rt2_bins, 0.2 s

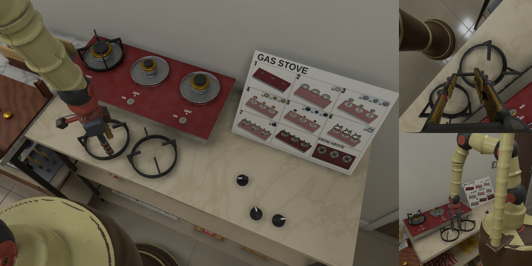R 416 135 937, 0 0 -100, 71 70 0, 46. Base. Camera 111 -328 1790, 46 20 -87, 38 -92 -1

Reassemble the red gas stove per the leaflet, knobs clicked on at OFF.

0 128 128 128 128 128 128 203 128 128 128
